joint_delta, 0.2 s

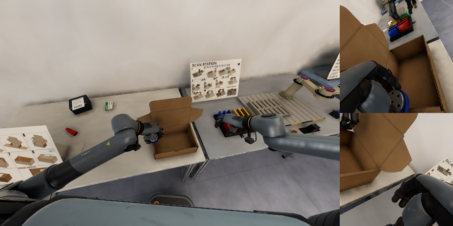R joints 84 98 -127 123 -1 -1 79, 474 -257 141, 9 6 -99, 76 64 10, 44, tips 17 16 124, 26 77 125, 6 77 124, -15 77 121. L joints 3 53 -36 139 37 -63 10, 408 106 118, -1 0 -100, -65 76 0, 46, tips 17 -14 124, 26 -74 124, 6 -80 124, -15 -72 121. Torso joints 715. Base. Head 4 50. Camera 128 5 666, 65 4 -76, 6 -100 0

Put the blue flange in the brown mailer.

R501500499501500500500499t500500500i500500500m500499501r500499500 L552416423456406466557485t501483498i499509498m500506499r500502499 B500500500
